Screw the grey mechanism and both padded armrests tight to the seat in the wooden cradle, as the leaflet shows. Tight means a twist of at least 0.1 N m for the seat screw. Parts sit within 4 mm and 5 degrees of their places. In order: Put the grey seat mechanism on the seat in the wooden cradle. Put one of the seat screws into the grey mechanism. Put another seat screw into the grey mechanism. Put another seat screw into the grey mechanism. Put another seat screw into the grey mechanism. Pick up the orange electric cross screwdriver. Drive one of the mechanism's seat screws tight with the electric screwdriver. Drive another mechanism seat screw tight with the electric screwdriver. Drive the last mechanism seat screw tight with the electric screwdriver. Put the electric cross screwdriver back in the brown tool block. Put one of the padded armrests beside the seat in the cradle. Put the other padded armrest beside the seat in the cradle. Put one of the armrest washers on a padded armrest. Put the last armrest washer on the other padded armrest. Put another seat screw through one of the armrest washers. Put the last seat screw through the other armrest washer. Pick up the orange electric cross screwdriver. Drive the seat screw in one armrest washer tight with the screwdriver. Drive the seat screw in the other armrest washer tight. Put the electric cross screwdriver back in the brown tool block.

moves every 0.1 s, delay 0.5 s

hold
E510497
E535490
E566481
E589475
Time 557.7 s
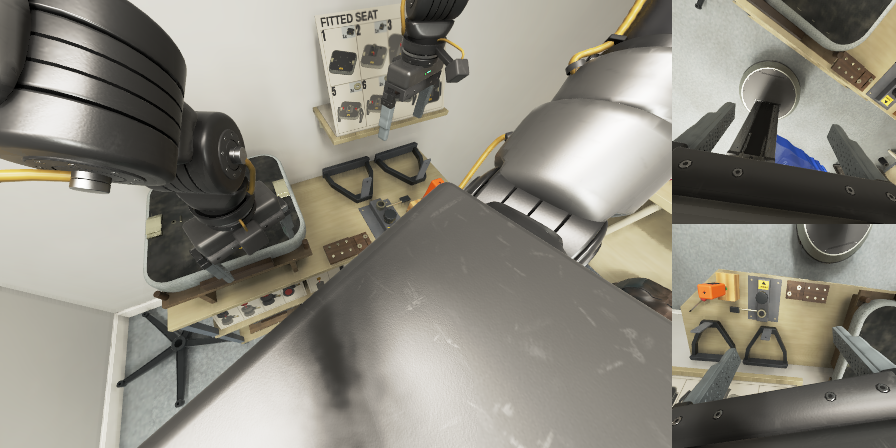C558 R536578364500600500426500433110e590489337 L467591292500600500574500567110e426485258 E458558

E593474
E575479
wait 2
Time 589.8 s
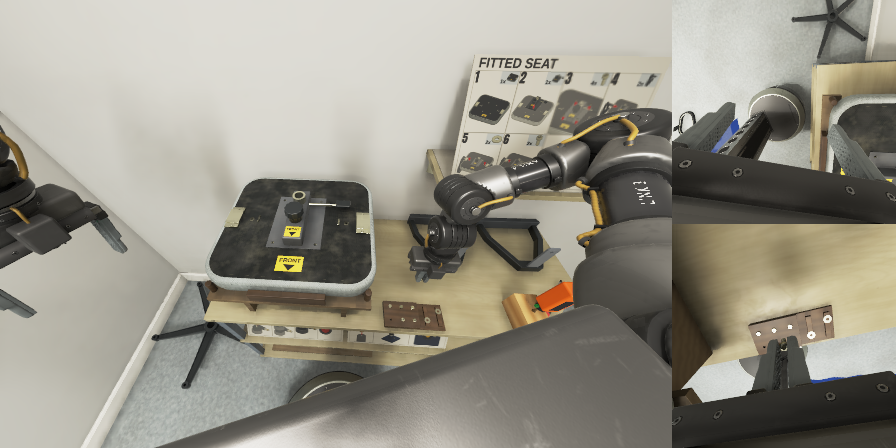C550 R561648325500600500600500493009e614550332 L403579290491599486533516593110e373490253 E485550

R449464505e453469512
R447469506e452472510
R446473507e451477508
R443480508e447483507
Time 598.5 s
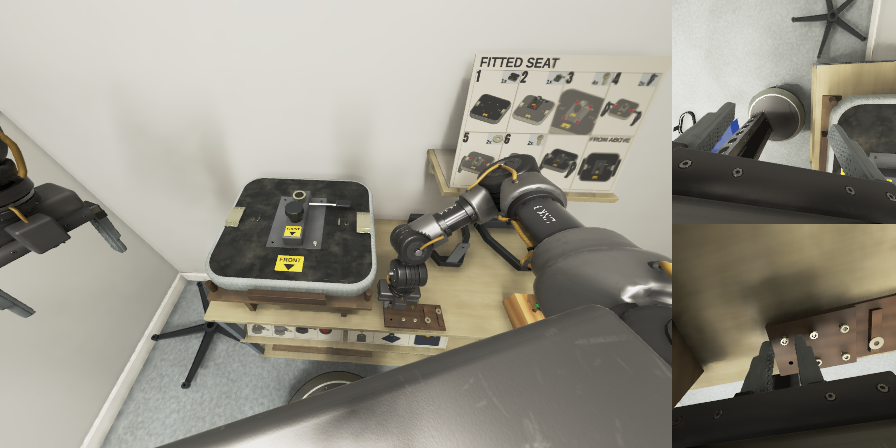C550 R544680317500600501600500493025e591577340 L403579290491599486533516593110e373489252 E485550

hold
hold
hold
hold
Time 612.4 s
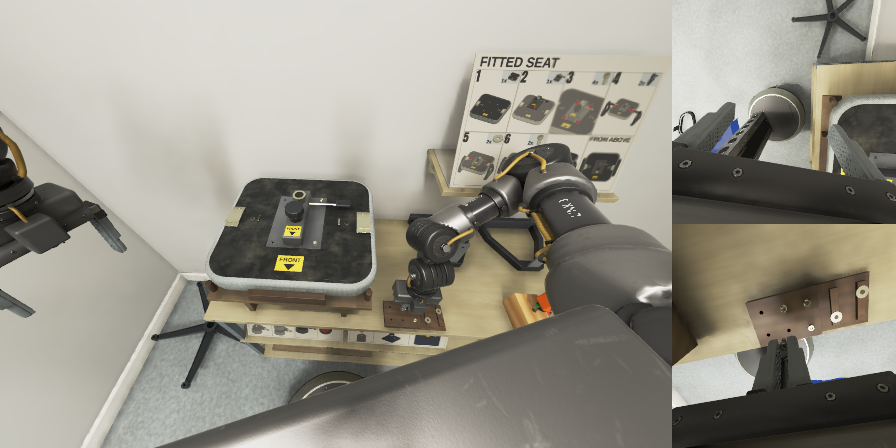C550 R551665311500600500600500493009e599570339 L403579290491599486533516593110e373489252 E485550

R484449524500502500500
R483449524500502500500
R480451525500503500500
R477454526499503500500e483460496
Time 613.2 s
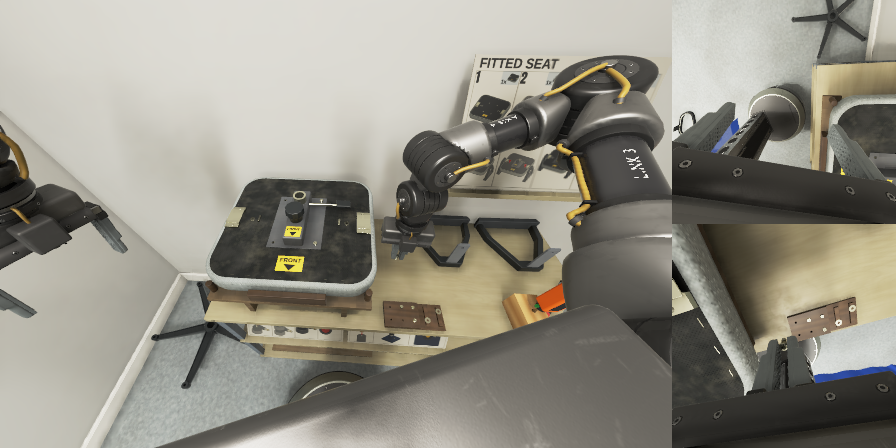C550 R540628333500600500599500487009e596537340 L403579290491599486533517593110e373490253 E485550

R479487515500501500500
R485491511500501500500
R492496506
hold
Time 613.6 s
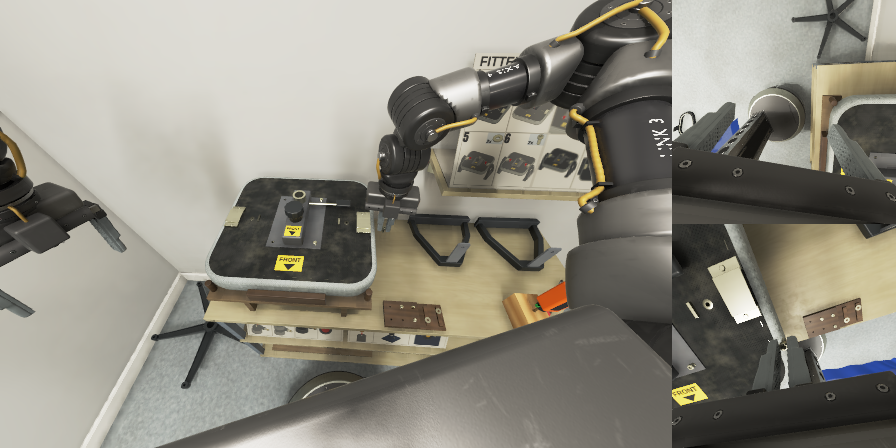C550 R529612343500600500599500483009e587521339 L403579290491599486533516593110e373489252 E485550

hold
hold
B500500501
B500500511
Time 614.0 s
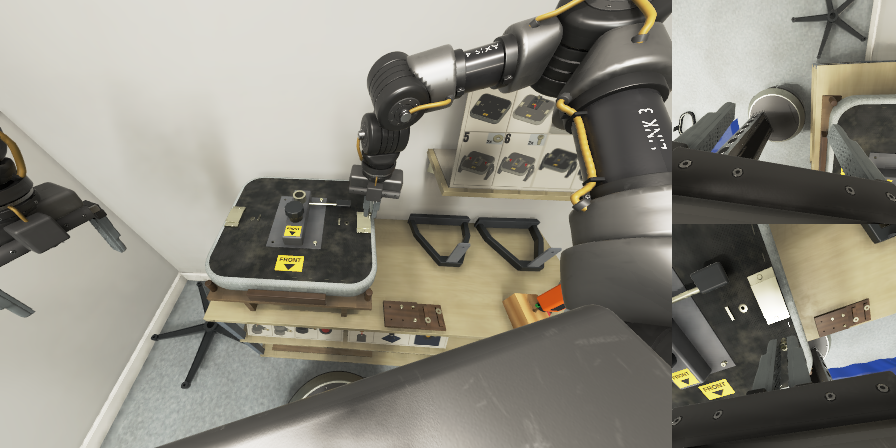C550 R521607348500600500598500482009e579517340 L403579290491599486533516593110e373489252 E485550

B500500528
R498500499 B500500546
L497501498 B500500556
R496499499 B500500557
L498500498 B500500547
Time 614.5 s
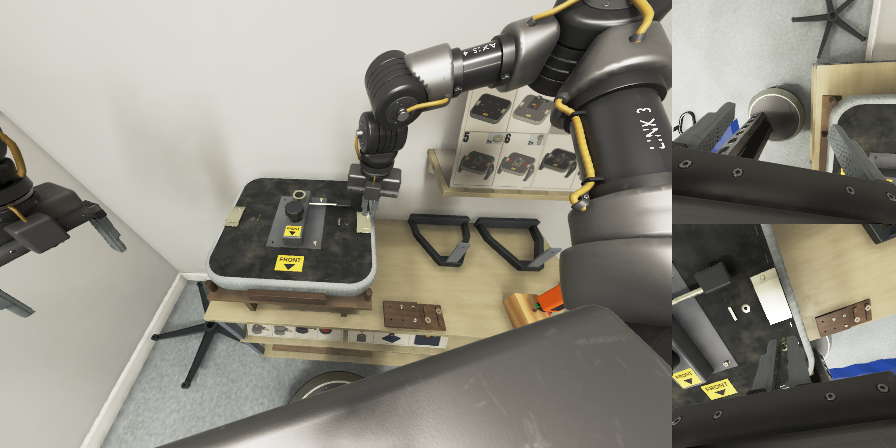C550 R521607349500600500598500481009e578517340 L403579290491599486533516593110e373489253 E485550

B500500531
L503499501
R505501501500500501500 L505499502
hold
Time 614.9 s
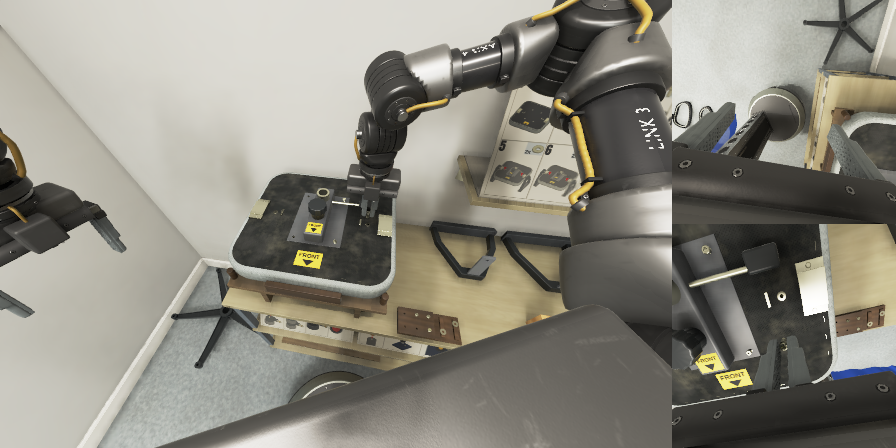C550 R521607349500600500598500482009e580517338 L403579290491599486533517593110e374489255 E485550

R501500500
hold
L498500499
hold
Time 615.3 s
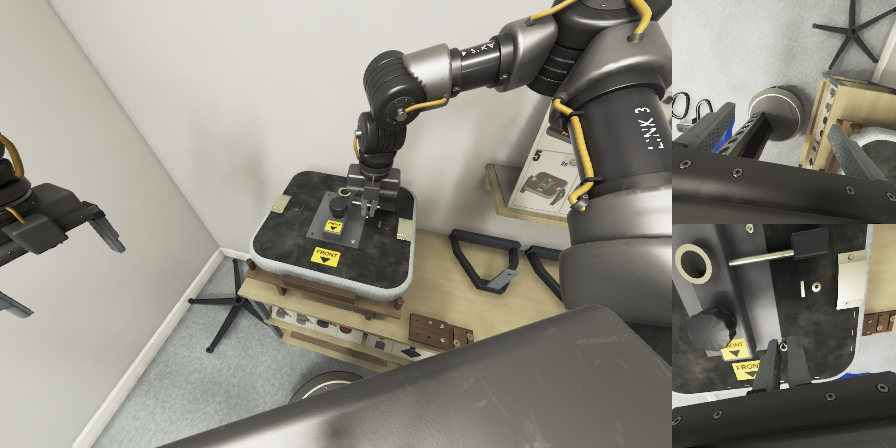C550 R521607349500600500598500481009e578517340 L403579290491599486533516593110e373489252 E485550

hold
hold
hold
hold
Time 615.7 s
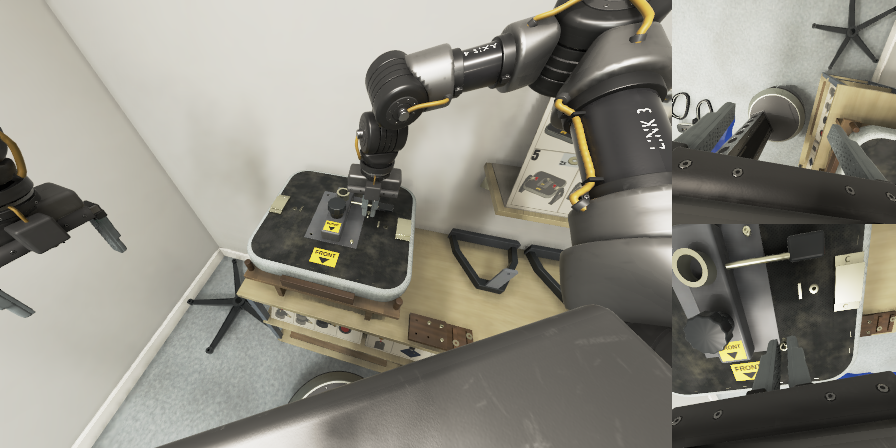C550 R521607349500600500598500482009e578517340 L403579290491599486533516593110e373489252 E485550

R497496508
R495492518500501500500
R491488531
R488486539500502500500
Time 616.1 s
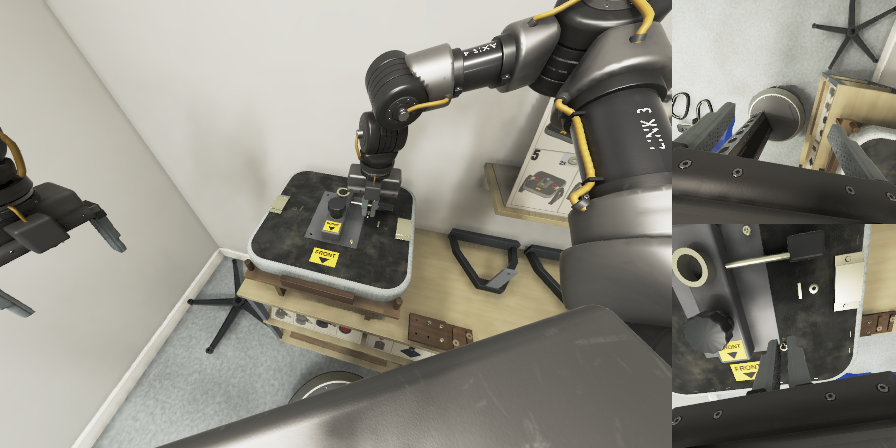C550 R521607349500600500598500482009e578517340 L403579290491599486533517593110e373489252 E485550

R481484545e469492500
R475484546501502500500e458486497
R469488545501502500500e449490497
R467495542501502500500
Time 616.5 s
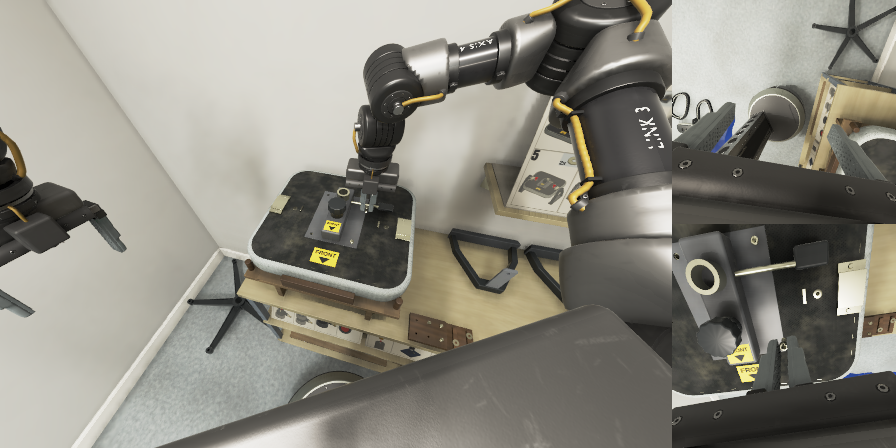C550 R520605353500600500598500481009e577517340 L403579290491599486533516593110e373489253 E485550

R467504536501502500500
R470513531501502499500
R474522525501502499500
R478529520500502500500
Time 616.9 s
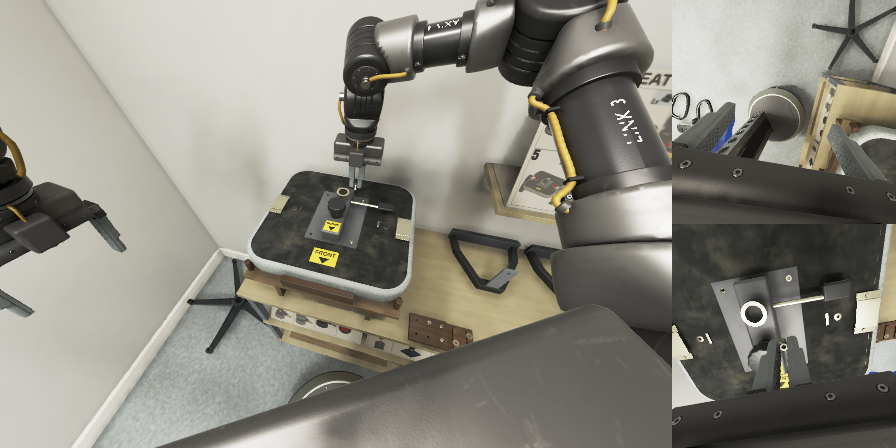C550 R512599370500600499598500478009e566513340 L403579290491599486533517593110e373489252 E485550

R484534515
R489536511500501500500
R494532506501501500500
R497526503
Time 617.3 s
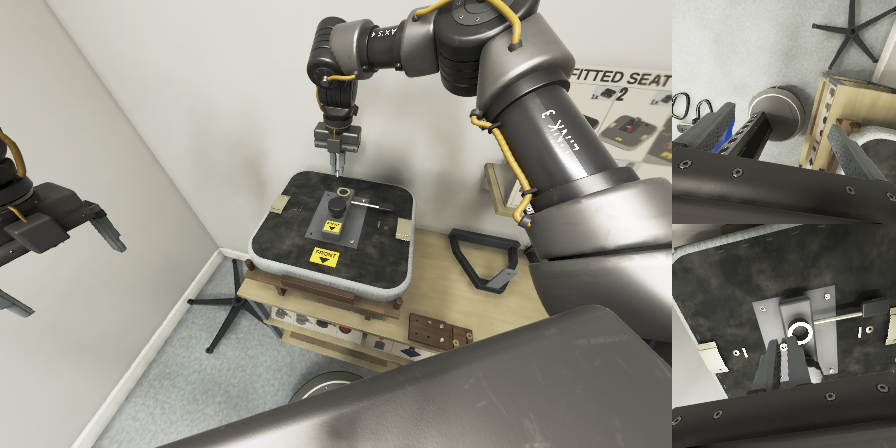C550 R500601384500600499597500476009e545517340 L403579290491599486533516593110e373489252 E485550

R499519501
R500514500
R500509500
hold
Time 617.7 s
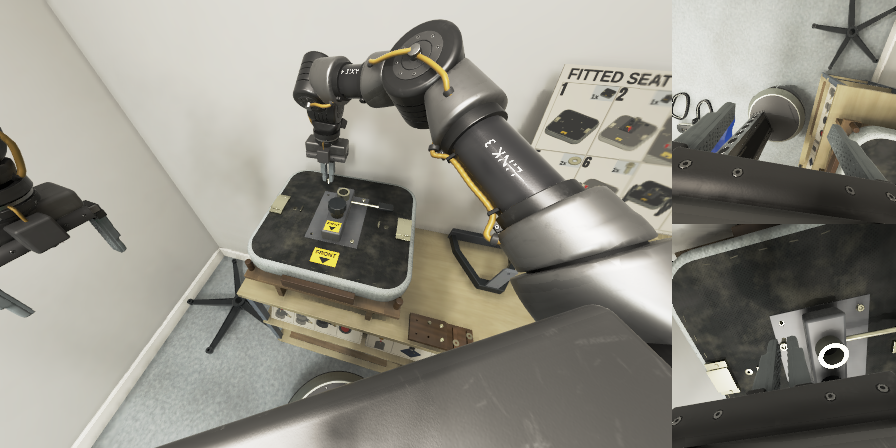C550 R494614390500600499597499474009e532529340 L403579290491599486533516593110e373489252 E485550

R500500500
hold
hold
R501501500
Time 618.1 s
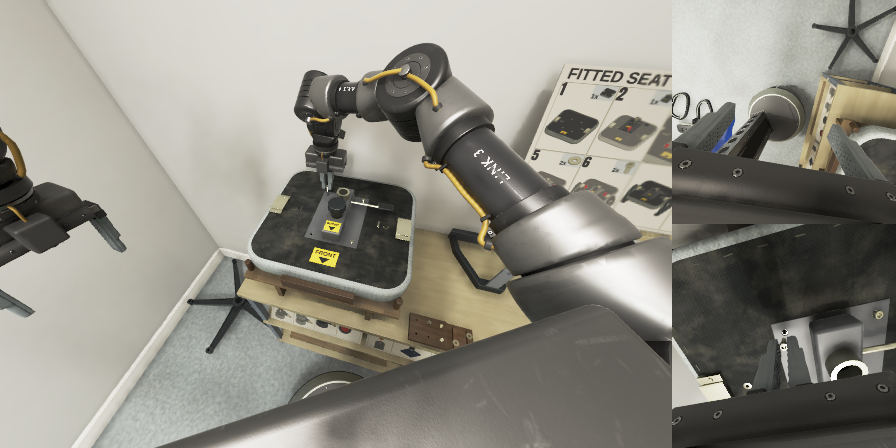C550 R493621390500600500597500474009e531535341 L403579290491599486533516593110e373489252 E485550

R501503500
R501505500
R501506499
R501506499
R501506499
R500506500
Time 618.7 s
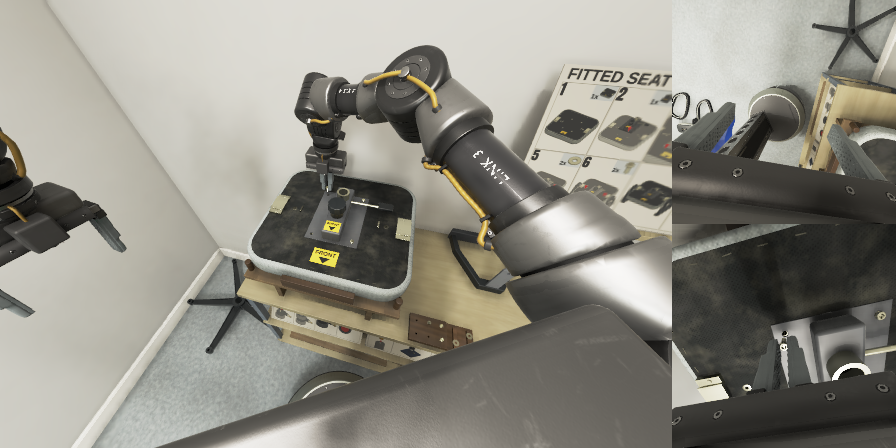C550 R493622390500600500597500474009e531535341 L403579290491599486533516593110e373489252 E485550

R500506500
R500506500
R500506500
R500505500
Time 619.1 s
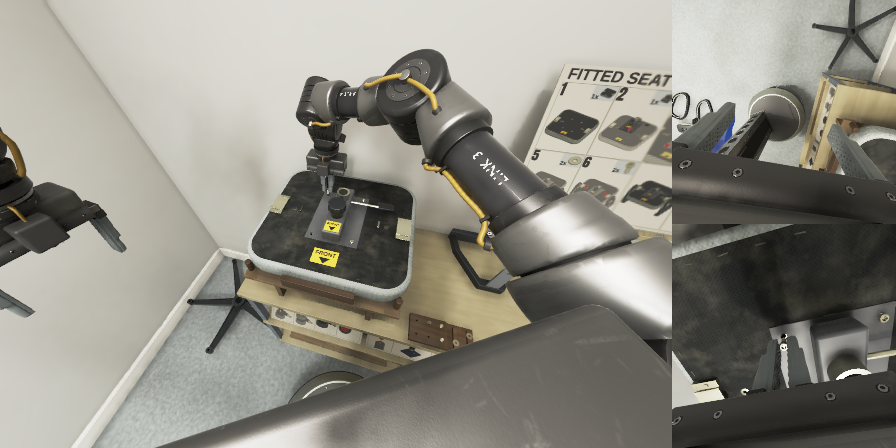C550 R494624390500600500597500474009e531537342 L403579290491599486533516593110e373489252 E485550

R500505500
R500504500
hold
R500500500
